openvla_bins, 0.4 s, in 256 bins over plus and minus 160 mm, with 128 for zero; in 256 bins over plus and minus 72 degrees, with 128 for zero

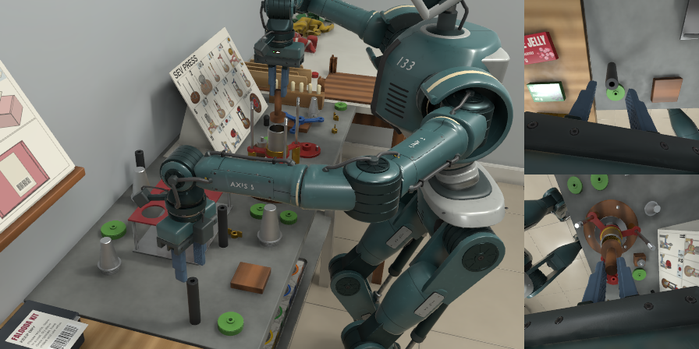R 40 -205 1392, -1 85 53, -95 -16 25, 17. L -130 167 1035, -1 85 53, 53 -44 72, 44. Base. Camera 828, 1 -85 -53

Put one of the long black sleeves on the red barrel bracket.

128 130 129 128 128 128 25 128 130 129 128 128 128 101 128 128 128
